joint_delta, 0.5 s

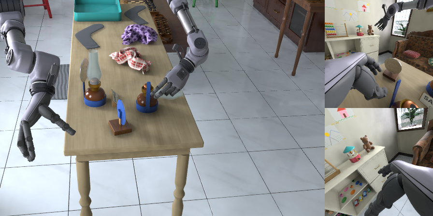R joints -6 -1 95 154 40 -75, 521 -188 266, 70 36 -62, 32 -93 -17, 96, tips 15 -12 123, 26 105 124, 5 106 125, -16 106 122, -40 102 103. L joints -24 27 76 96 -65 -68, 154 268 132, -31 -55 -77, -80 59 -10, 46, tips 15 -18 124, 23 -80 126, 5 -79 125, -11 -40 66, -27 -37 59. Torso joints 760. Base. Camera 1334 -275 889, -76 37 -54, 40 91 6

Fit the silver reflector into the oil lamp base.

R500501500502500499500 L717320396141231469483t500490499i499511499m500509499r500500498l500499498
